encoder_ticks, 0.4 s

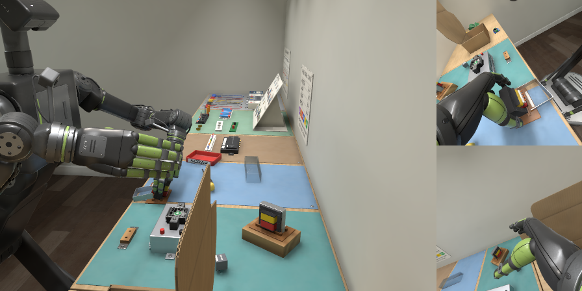R joints 14 53 22 122 -106 63 -112, 476 -307 335, 43 80 -41, 90 -42 11, 96, tips 15 -12 123, 21 106 124, 4 106 125, -13 107 122, -28 104 102. L joints 42 47 -48 110 92 -79 -34, 359 129 55, -20 -1 -98, -5 100 0, 84, tips 15 3 125, 24 -96 125, 6 -96 125, -10 -41 66, -22 -40 59. Torso joints 444. Base. Camera 666 -892 551, -11 94 -33, 99 11 0
2206,2656,2301,3438,845,2770,770,96,15,-12,123,21,106,124,4,106,125,-13,107,122,-28,104,102,2528,2581,1497,3305,3098,1150,1660,84,15,3,125,24,-96,125,6,-96,125,-10,-41,66,-22,-40,59,444,0,0,2048

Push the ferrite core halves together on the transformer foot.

2206,2656,2301,3438,845,2769,770,96,15,-12,123,21,106,124,4,106,125,-13,107,122,-28,104,102,2500,2583,1488,3301,3080,1174,1639,84,15,3,125,24,-97,125,7,-96,125,-10,-41,66,-21,-39,59,444,0,0,2048
